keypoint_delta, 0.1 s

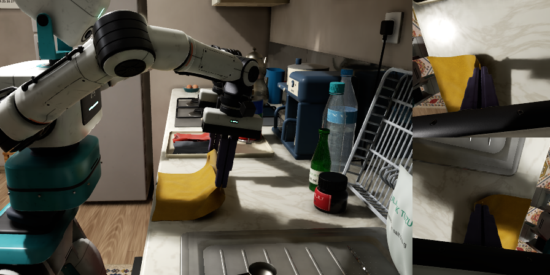R 37 354 816, -15 99 -1, -99 -15 -7, 2. L 23 353 1064, -16 99 -1, 99 16 5, 3. Base. Camera 446, 0 29 96, 100 0 0

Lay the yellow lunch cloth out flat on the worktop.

R517511500492500500501501501 L516511501503501499494499499 B500500500
